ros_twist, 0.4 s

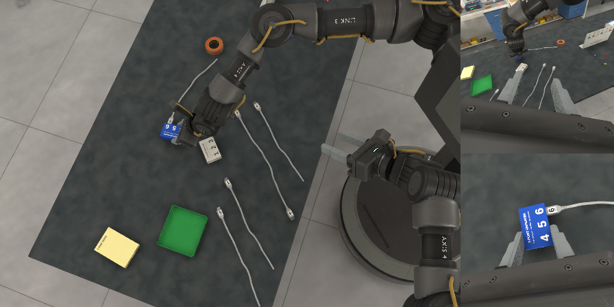R 718 -435 37, 43 -38 -82, -67 -75 0, 44. L 402 -124 298, 42 -80 -42, -90 -30 -33, 50. Camera 715 186 1343, -8 -35 -93, -90 42 -8

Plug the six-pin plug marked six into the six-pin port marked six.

right_twist: {linear: {x: 0.002, y: 0.000, z: -0.033}, angular: {x: 0.00, y: 0.00, z: 0.02}}
right_gripper: {position: 0.067}
left_twist: {linear: {x: 0.000, y: 0.000, z: 0.000}, angular: {x: 0.00, y: 0.00, z: 0.00}}
left_gripper: {position: 0.050}
